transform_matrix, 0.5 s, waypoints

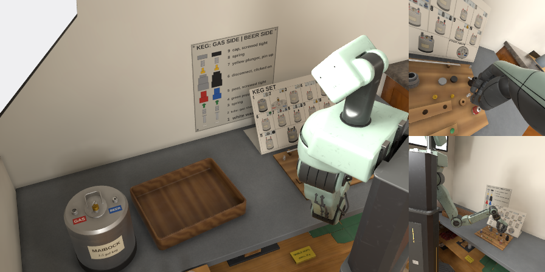R 225 -609 874, 0 0 -100, 35 -94 0, 3, tips 20 45 148, 31 67 150, 8 67 149, -14 52 67. Base. Camera -234 819 2115, 51 -58 -64, -76 -64 -3
matrix: 0.936 0.353 0.003 0.225 0.353 -0.936 0.000 -0.609 0.002 0.001 -1.000 0.874; gripper: 0.003; thumb: 0.020 0.045 0.148; index: 0.031 0.067 0.150; middle: 0.008 0.067 0.149; ring: -0.014 0.052 0.067
base: 0.000 0.000 0.000

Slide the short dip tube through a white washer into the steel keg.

matrix: 0.790 0.613 0.004 0.326 0.613 -0.790 0.001 -0.447 0.004 0.002 -1.000 0.904; gripper: 0.000; thumb: 0.021 0.054 0.145; index: 0.030 0.062 0.148; middle: 0.008 0.063 0.148
